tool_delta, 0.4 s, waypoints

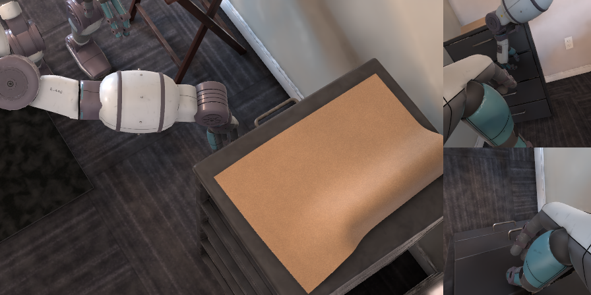R 62 1637 632, 15 76 -63, 28 58 76, 22, tips 21 37 154, 30 79 154, 6 80 154. L -271 1546 996, 6 92 -39, -70 31 64, 119, tips 22 14 152, 30 -130 154, 6 -130 154. Camera 2190, 3 93 38, 100 -3 0

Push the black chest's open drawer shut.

R497497503500500500503t498497500i500500500m500500500 L500500500
